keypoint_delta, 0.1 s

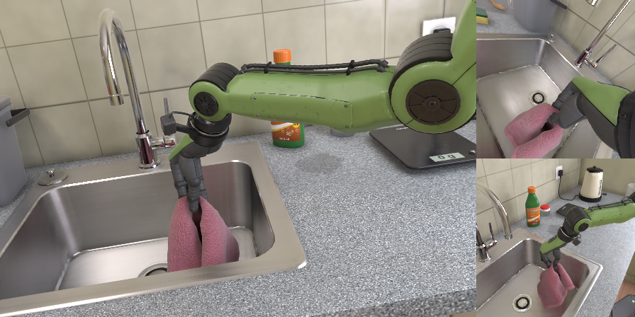R -125 355 643, -4 98 -17, -54 12 83, 0, tips 15 37 125, 21 51 126, 3 49 124, -12 47 121. Camera 400, -5 40 92, 99 12 0

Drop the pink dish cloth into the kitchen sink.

R500500500500499499500499499t500499498i500510500m501513500r500514500
